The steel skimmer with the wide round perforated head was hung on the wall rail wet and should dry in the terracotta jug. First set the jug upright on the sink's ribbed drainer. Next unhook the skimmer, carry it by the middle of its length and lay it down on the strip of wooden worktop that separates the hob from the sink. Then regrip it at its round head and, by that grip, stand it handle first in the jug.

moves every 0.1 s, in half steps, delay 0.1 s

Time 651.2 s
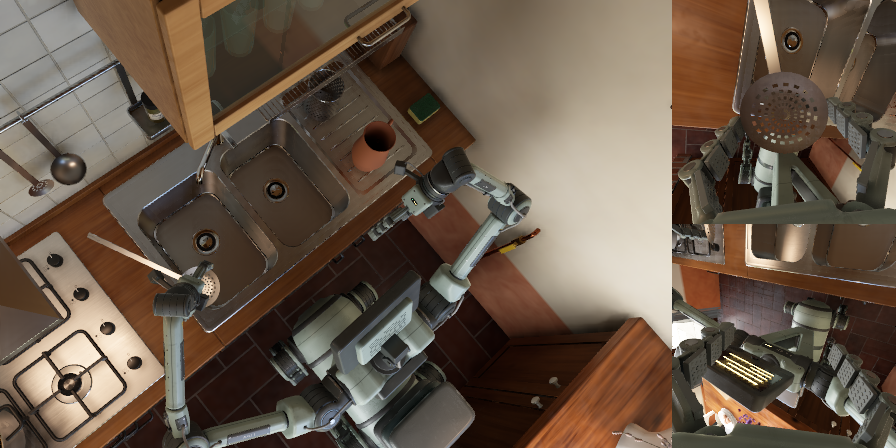C573 R575784325462588470571548551116e658791344 L469832296515595529532468589103e466819205

L554422557515478476500
L555426561515478476500e514468530
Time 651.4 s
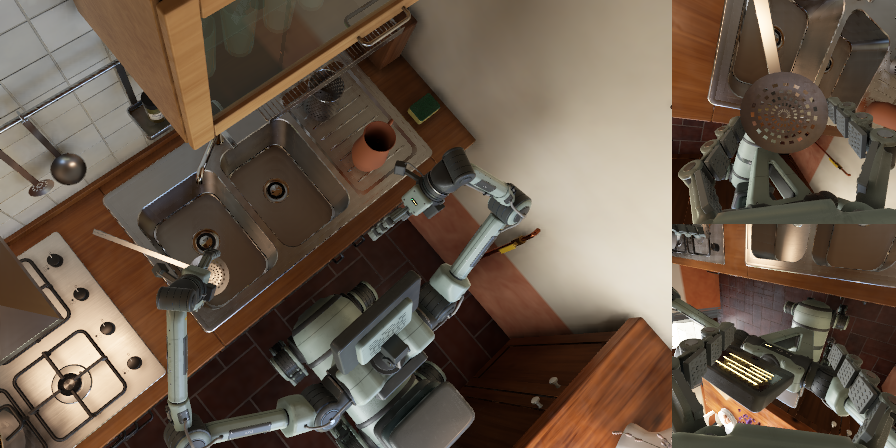C573 R575784325462588470571548551116e658791344 L475823303520591535522461589103e467815209

L557426563518478476500e515468529
L557426563518480476500e513472527
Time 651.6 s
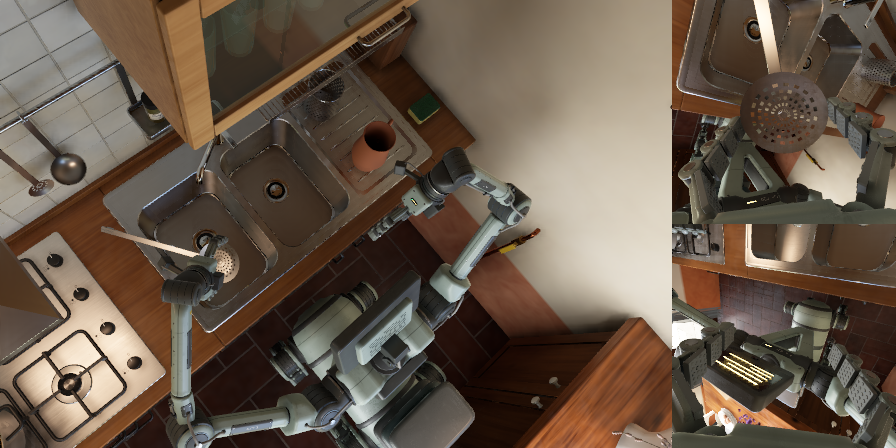C573 R575784325462588470571548551116e658791344 L481815310525587542510454588103e468812213

L557428563517480475500e514474530
L558432564517480475500e514476530
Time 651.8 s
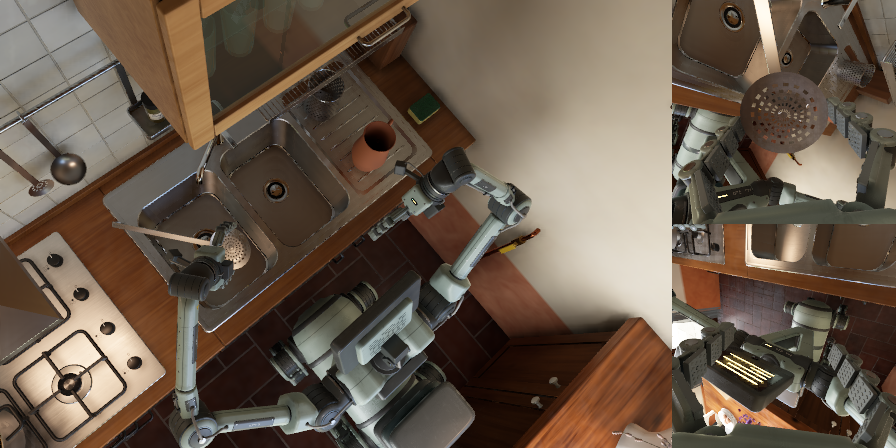C573 R575784325462588470571548551116e657791344 L487806316529582550499448586103e470808217

L560434565515480473500e515478529
L564436563514482472500e517478533
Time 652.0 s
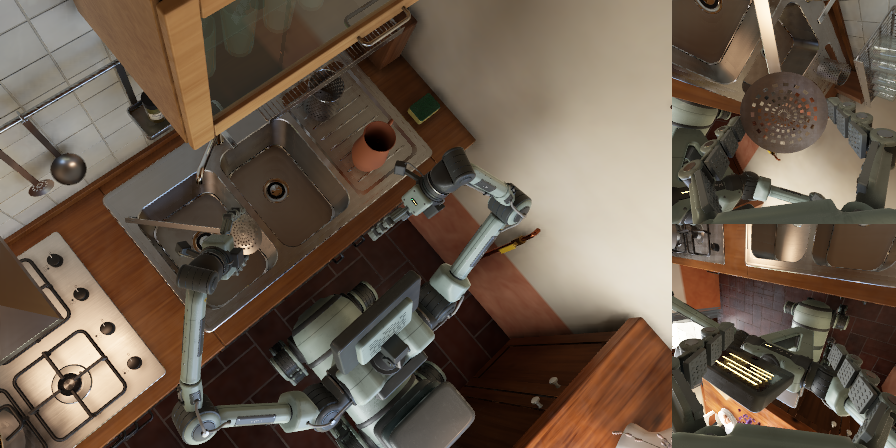C573 R575784325462588470571548551116e658791344 L494799324533576556487445582103e471805221

L566438565514484472500e517480533
L569442567512484471500e520480535
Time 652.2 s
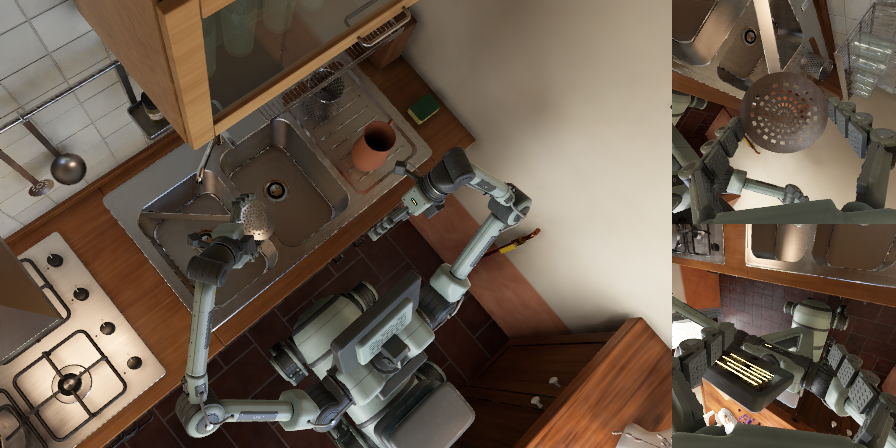C573 R575784325462588470571548551116e658791344 L501792331537569562475443578103e473802225

L569446567511486469500e520482535
L573450566511488469500e518486537
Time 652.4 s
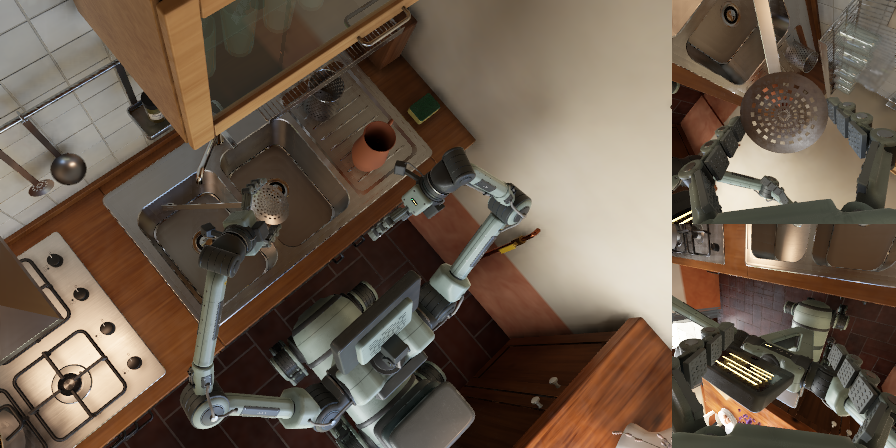C573 R575784325462588470571548551116e658791344 L509786338540563567464444574103e476800229

L574452567510488467500e518486540
L577458567509490465500e521488542
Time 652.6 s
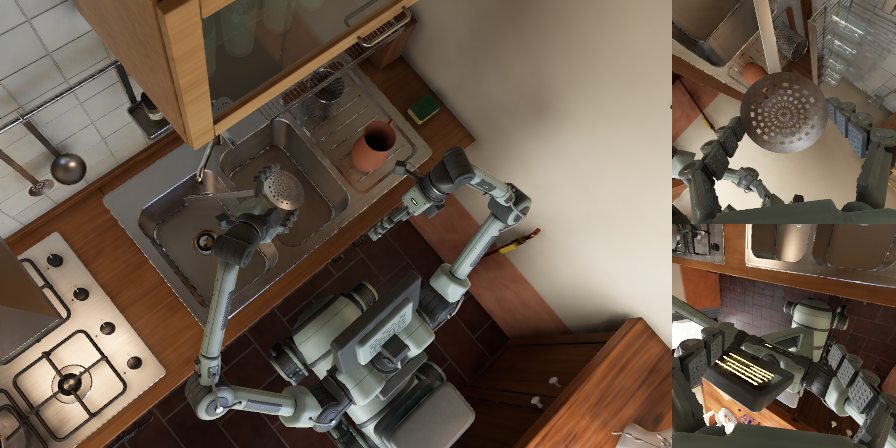C573 R575784325462588470571548551116e658791344 L517780346544555571454446571103e478798234

L577462567508492467500e523490547
L579466568506494466500e523492549
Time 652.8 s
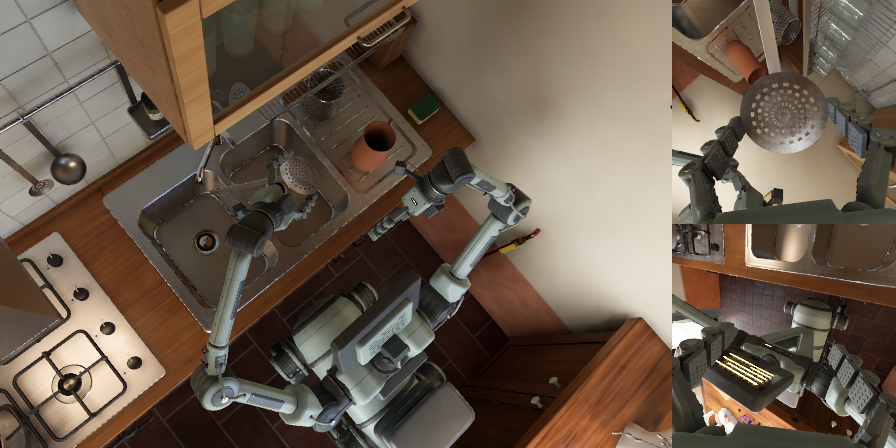C573 R575784325462588470571548551116e657791344 L526775353549547574445451568103e481796238

L581468568505496464500e525494551
L581472568505498464500e526498552
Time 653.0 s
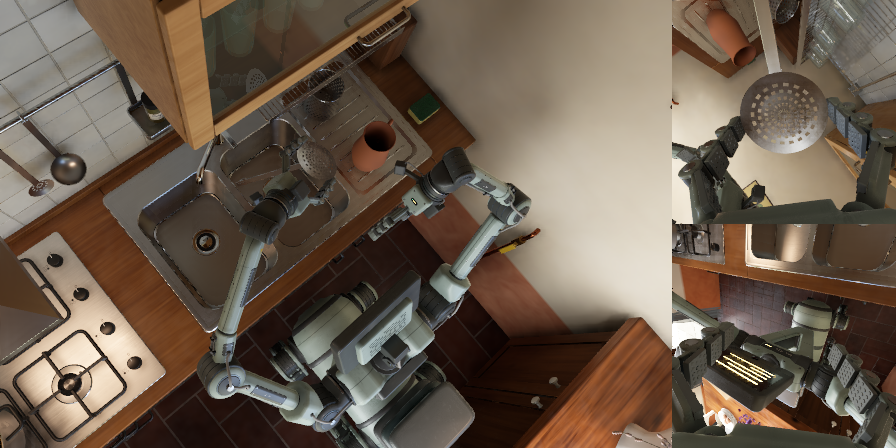C573 R575784325462588470571548551116e657791344 L535772361553539575437458566103e484795244

L583474566505498464500
L583476566505498464500
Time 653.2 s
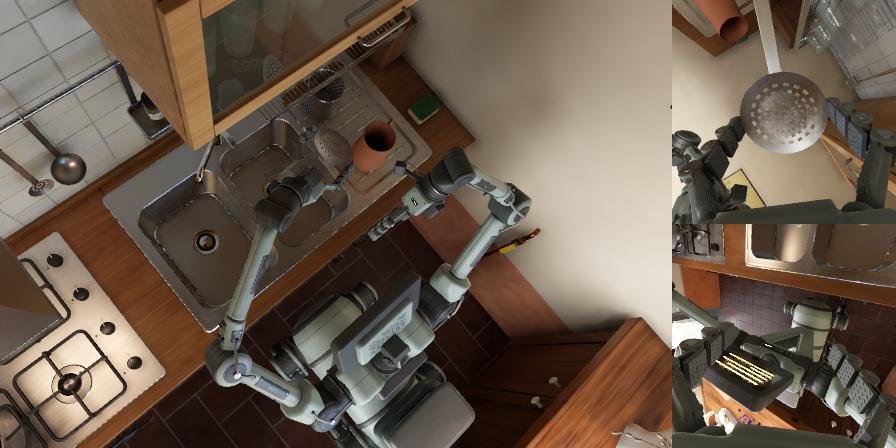C573 R575784325462588470571548551116e658791344 L544769368557531576432467565103e487794250

L584476568505500464500
L584476568504500461500
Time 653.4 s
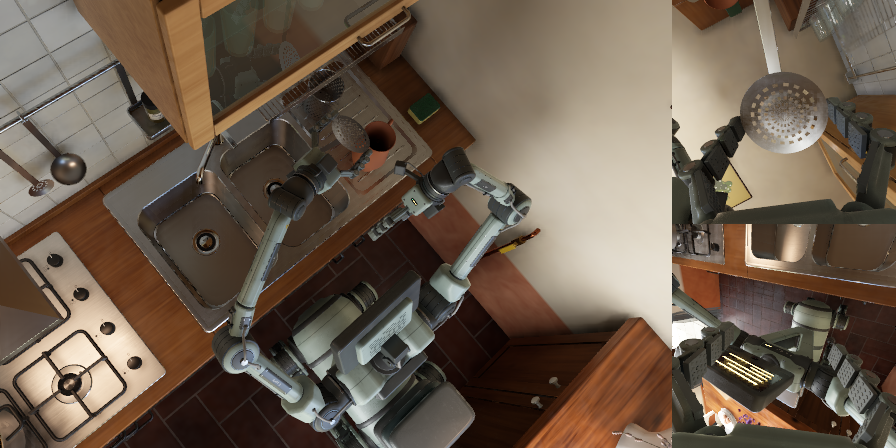C573 R575784325462588470571548551116e658791344 L553766375560522577427476564103e491794257

L583478566503500463500
L580478564503498466500
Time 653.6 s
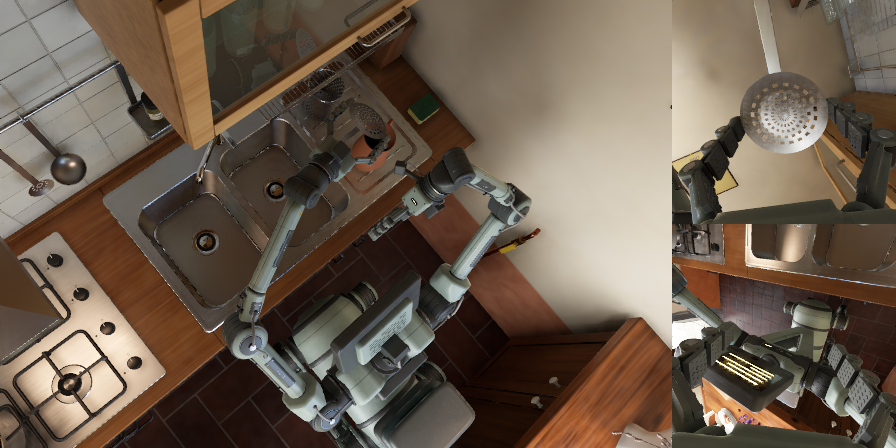C573 R575784325462588470571548551116e658791344 L563763383563512577425486564103e495796264

L575480560505498467500
L562484548505498473500
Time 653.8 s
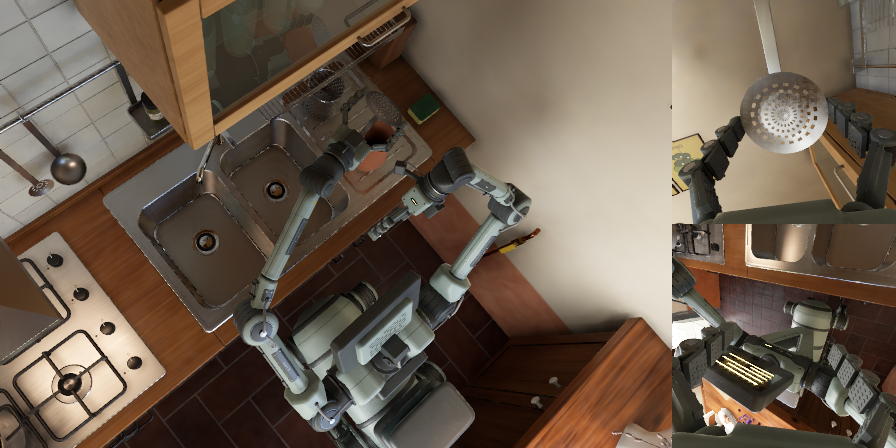C573 R575784325462588470571548551116e657791344 L571761390564504577423495564103e501797271

L542488537501500480500
L520492520501500490500
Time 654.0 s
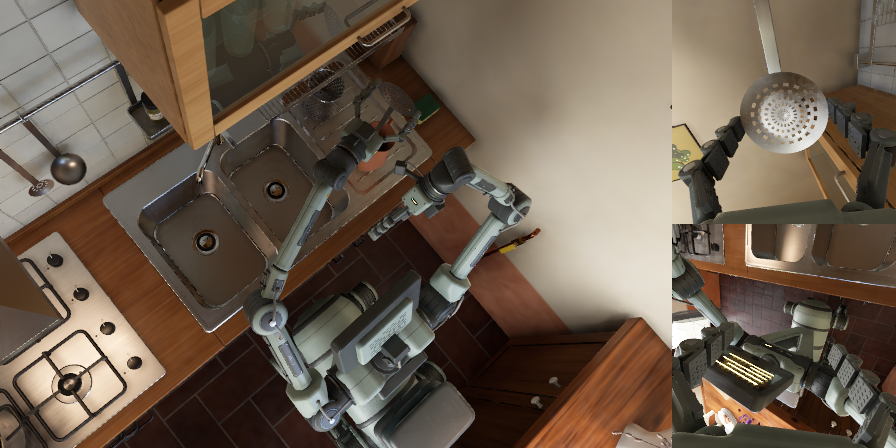C573 R575784325462588470571548551116e657791344 L578759395564497577423502564103e506798277

hold
hold
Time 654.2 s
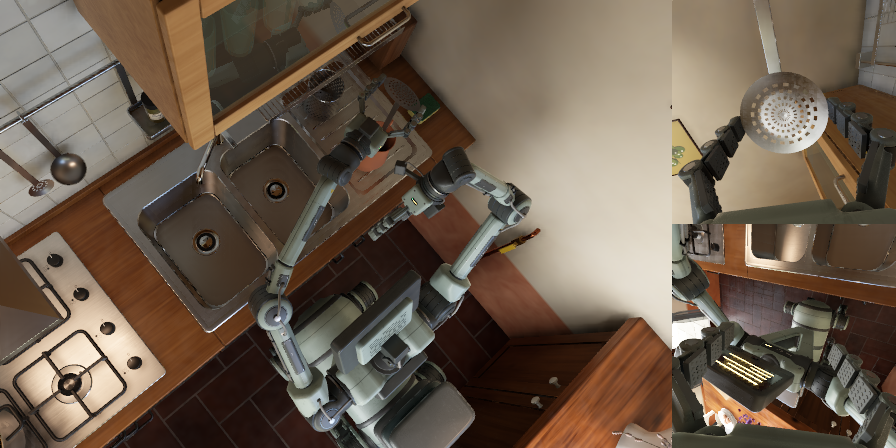C573 R575784325462588470571548551116e657791344 L579758397564495577423504564103e509799279

hold
L500522497501500498500
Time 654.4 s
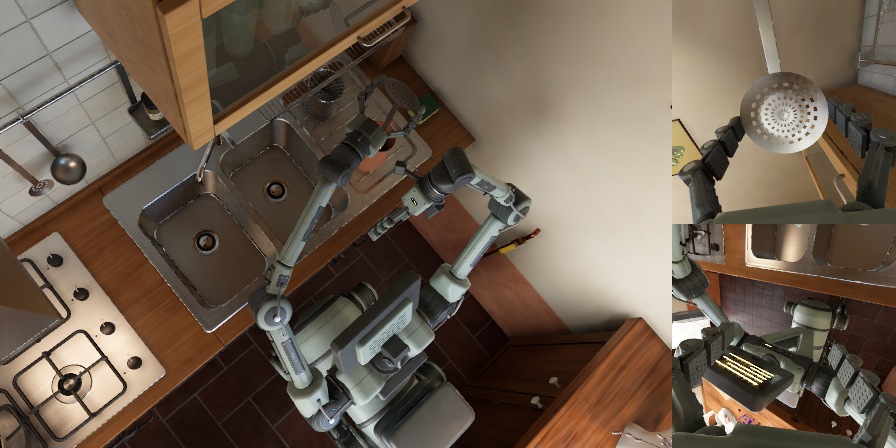C573 R575784325462588470571548551116e658791344 L579758396563495577423504564103e509799279

L498544496504500498500
L494562495505500497500
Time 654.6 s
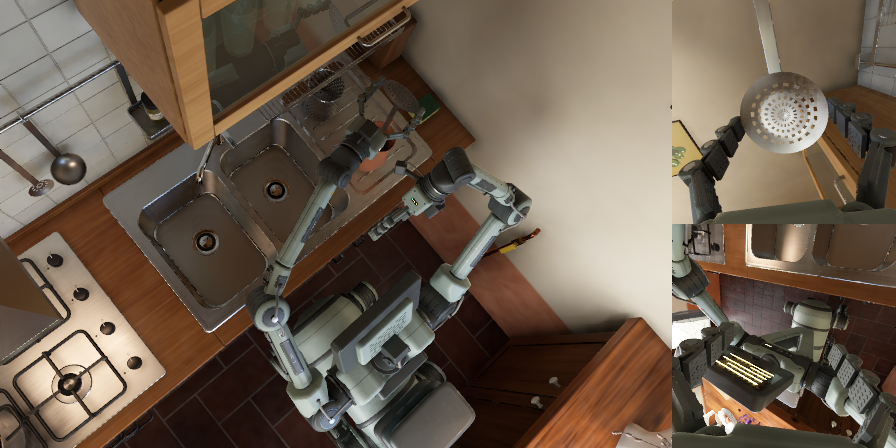C573 R575784325462588470571548551116e658791344 L580762396563494577423504564103e508800279

L492576493504500495500
L494584492504502495500
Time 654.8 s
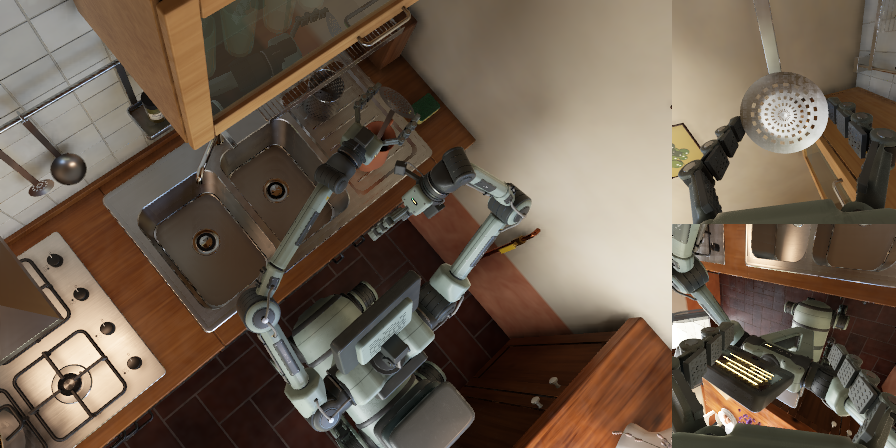C573 R575784325462588470571548551116e658791344 L579769395563491577423504563103e503803278

L494586492505502497500
L492586493505500497500
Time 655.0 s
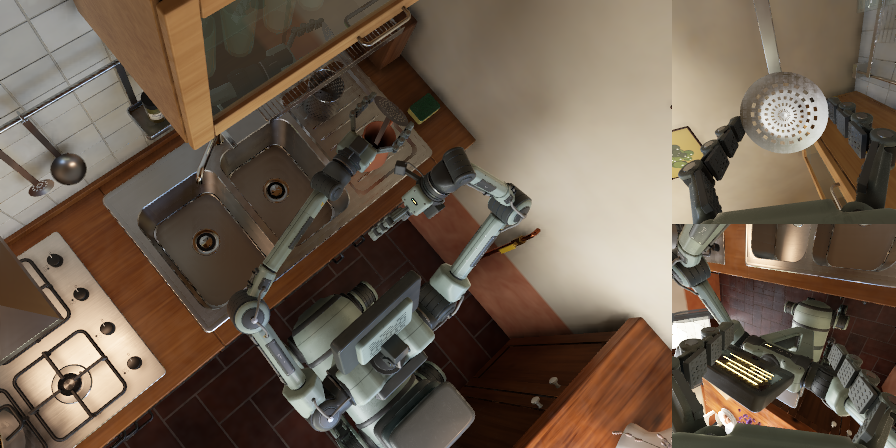C573 R575784325462588470571548551116e658791344 L578779394563488577423504564103e497807278

L494588492505500497500
L497584492504502495500
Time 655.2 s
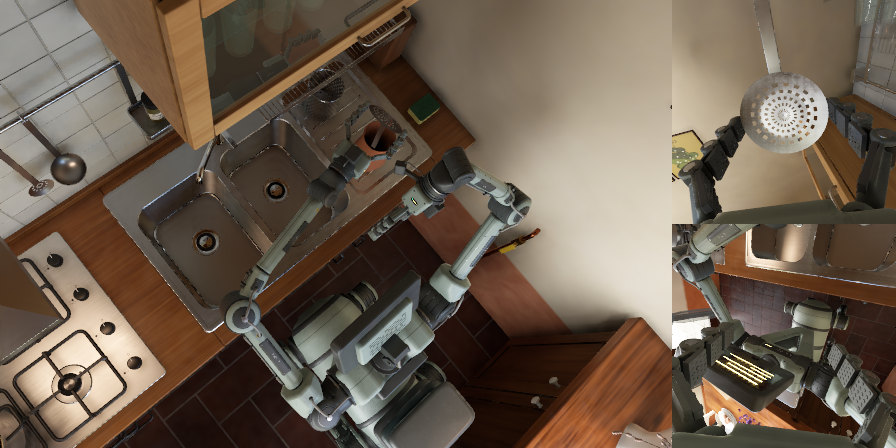C573 R575784325462588470571548551116e658791344 L577788394562486577423504563103e492813278

L495576493504502495500
L495562496505500497500
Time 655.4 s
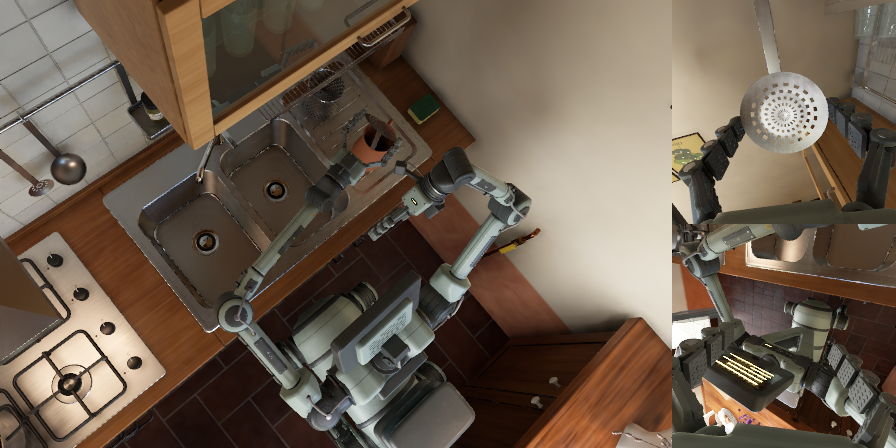C573 R575784325462588470571548551116e658791344 L577797393563483576423504564103e489820279

L498550496
L498538496503500497500
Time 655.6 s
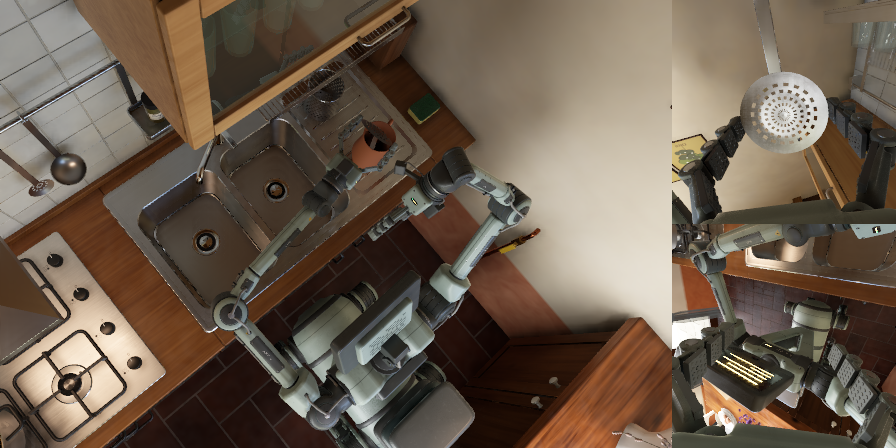C573 R575784325462588470571548551116e658791344 L576804392562481576423503564103e486827280

L497530497
L498526499501500498500
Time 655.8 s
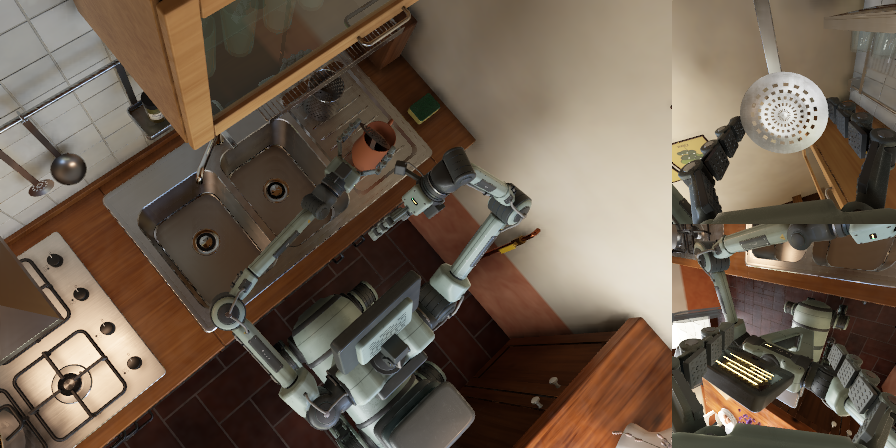C573 R575784325462588470571548551116e658791344 L576808392562480576423504564103e485832280

L498522499501500498500
L500512497
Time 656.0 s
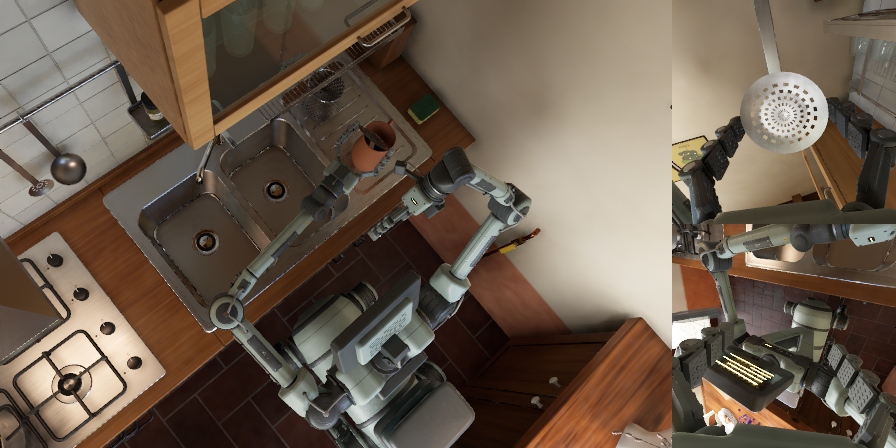C573 R575784325462588470571548551116e658791344 L576811392562479576423504564103e484835280

hold
hold
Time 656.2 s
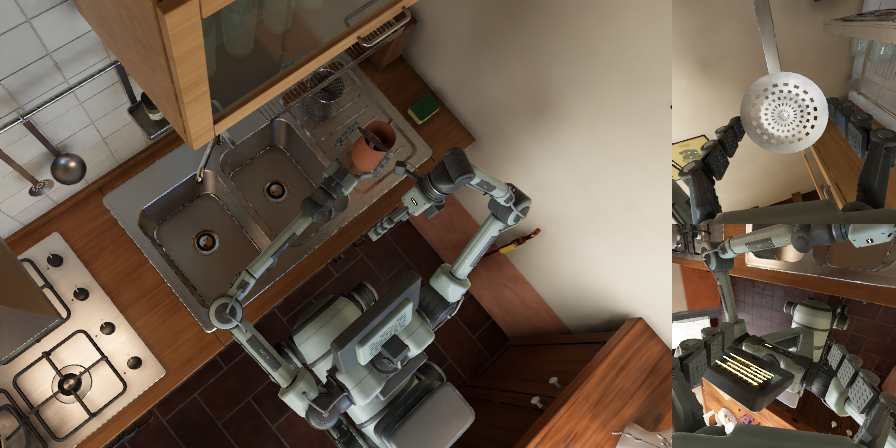C573 R575784325462588470571548551116e658791344 L575811391562478576423504564103e484837280

hold
L502504501500502500513
hold
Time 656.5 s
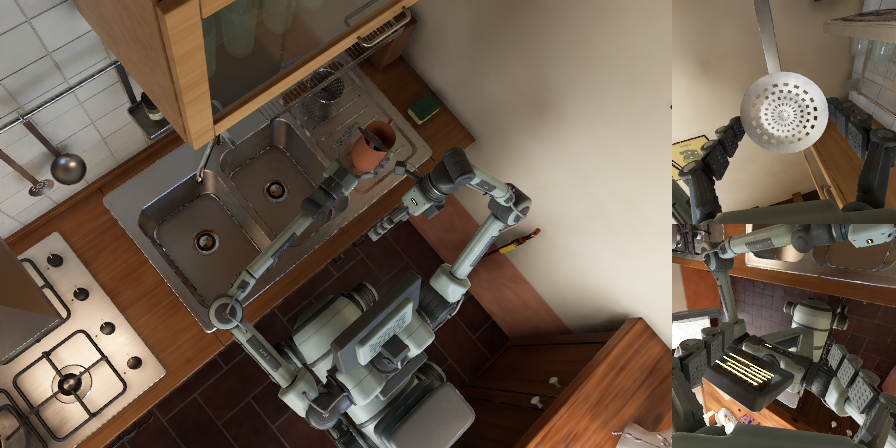C573 R575784325462588470571548551116e658791344 L575811391562478576423504564103e484837280

hold
hold
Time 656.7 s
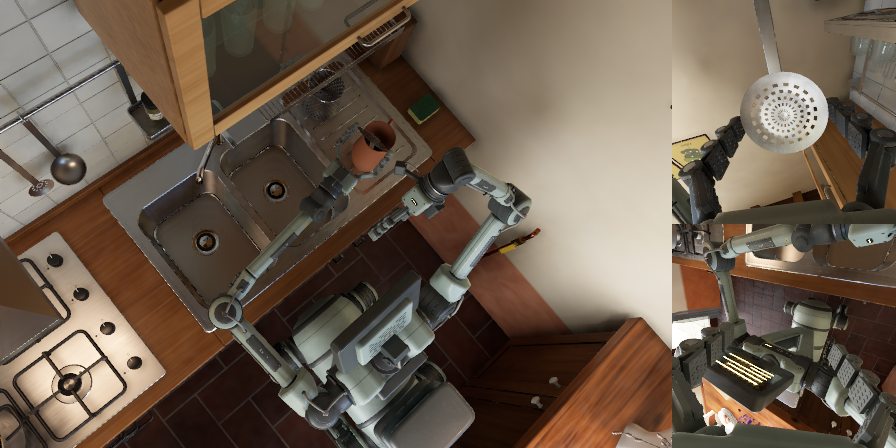C573 R575784325462588470571548551116e658791344 L575811391562478575423503564103e483838281

hold
hold
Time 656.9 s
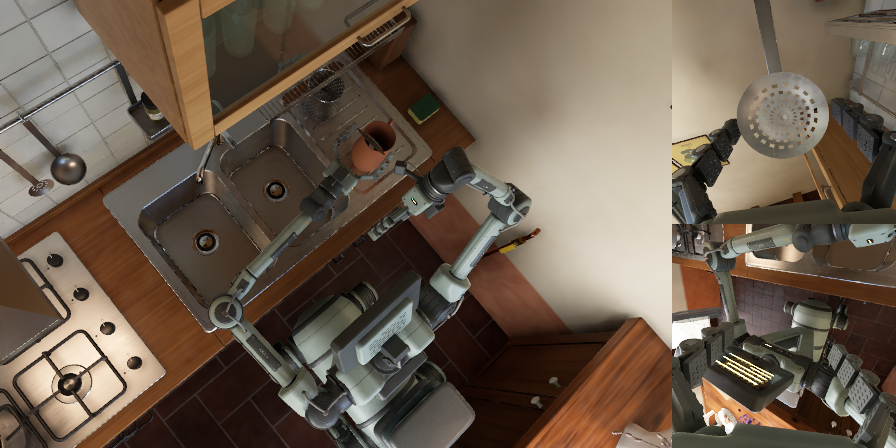C573 R575784325462588470571548551116e658791344 L576812392562478575424504564116e484839281

L492502491
L477508475
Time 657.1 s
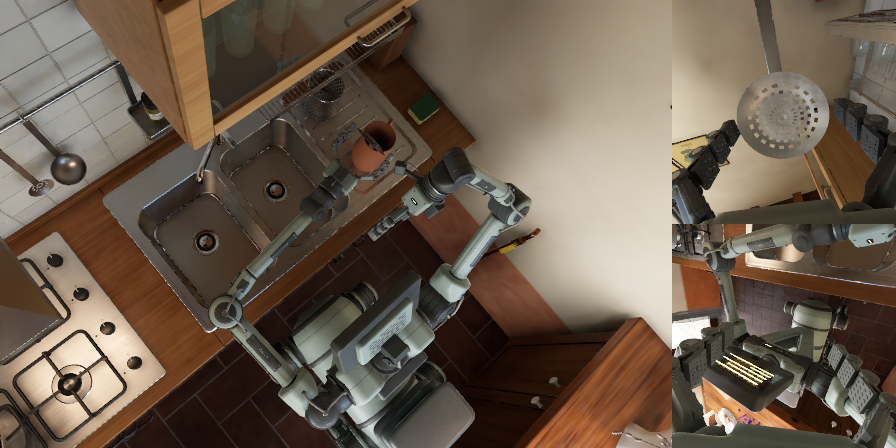C573 R575784325462588470571548551116e658791344 L576812391562478575424504564116e484838281

L463512457
L453516444
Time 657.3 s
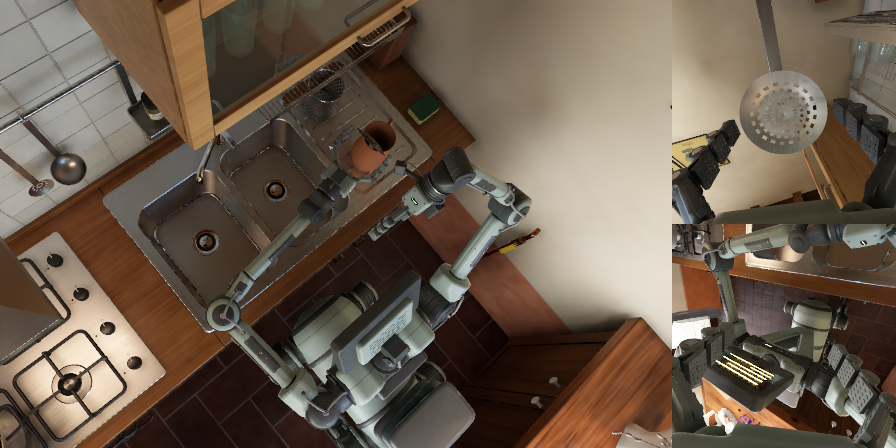C573 R575784325462588470571548551116e658791344 L573813389562478575424504564116e481839278

L449520437
L447522436
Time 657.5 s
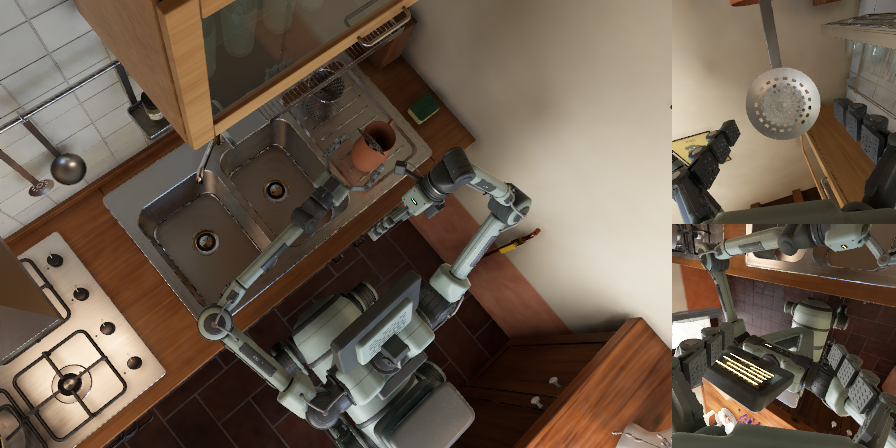C573 R575784325462588470571548551116e658791344 L568814383562478575423504564116e476840272

L455520445
L467516458
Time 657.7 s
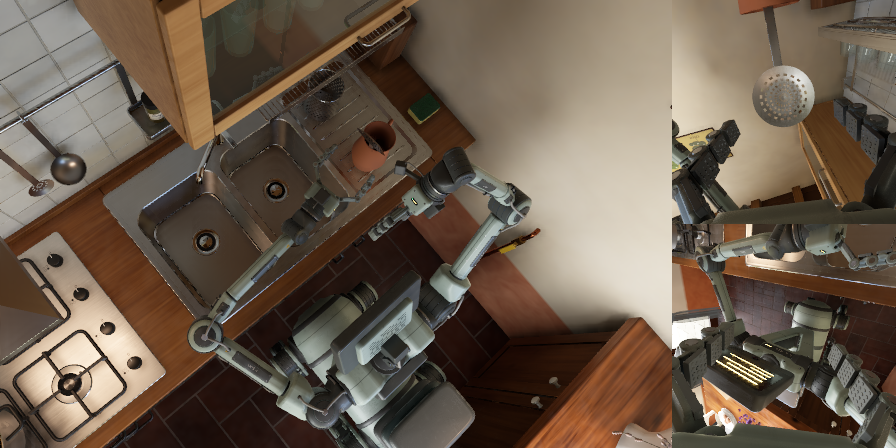C573 R575784325462587470571548551116e658791344 L562817376562478575423504564116e470843265

L480510475498502499500
L491504489
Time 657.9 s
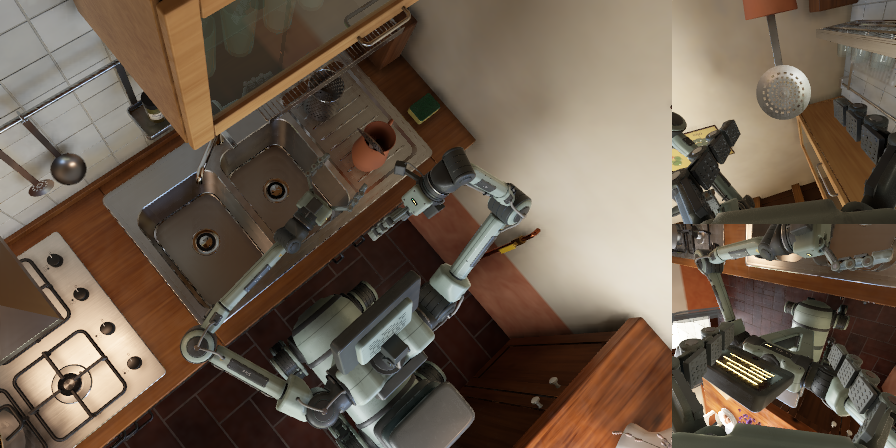C573 R575784325462588470571548551116e658791344 L559819371562478575423504564116e467846259

hold
hold
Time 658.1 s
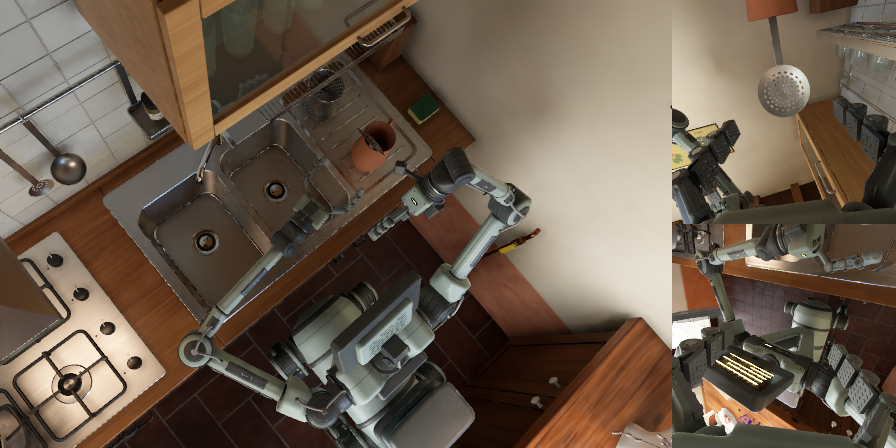C573 R575784325462588470571548551116e658791344 L557819369562478575424505565116e466847258

hold
hold
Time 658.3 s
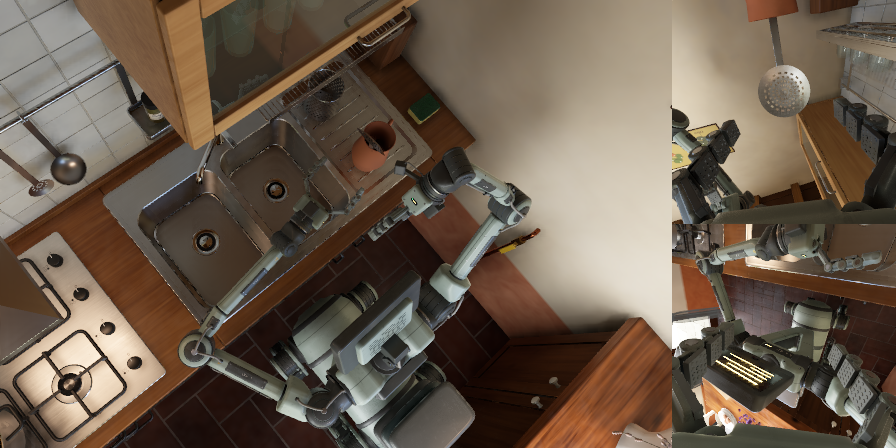C573 R575784325462588470571548551116e658791344 L557819369562478575424505565116e466847258

hold
hold
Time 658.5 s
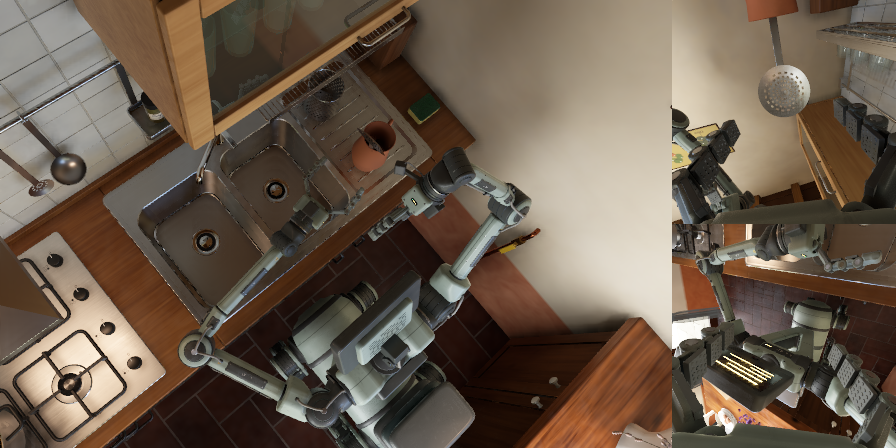C573 R575784325462588470571548551116e657791344 L557819369562478575424505565116e466847258

hold
hold
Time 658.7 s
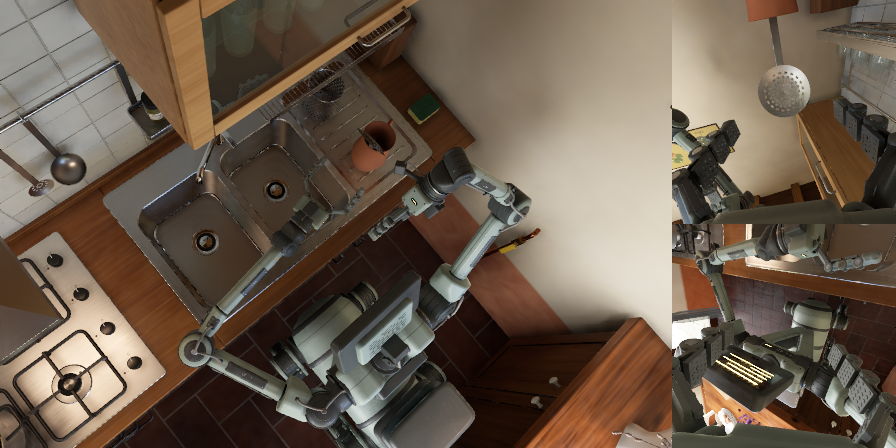C573 R575784325462588470571548551116e657791344 L557819369562478575424505565116e466847258

hold
hold
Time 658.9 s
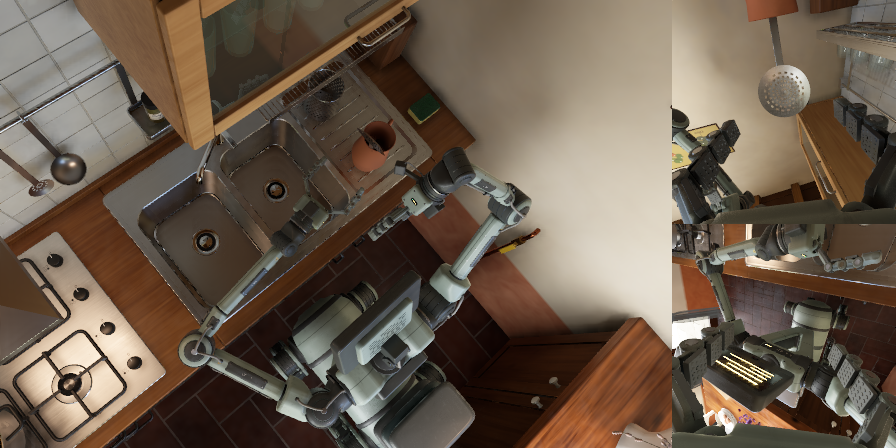C573 R575784325462588470571548551116e658791344 L557819369562478575424505565116e466847258

done
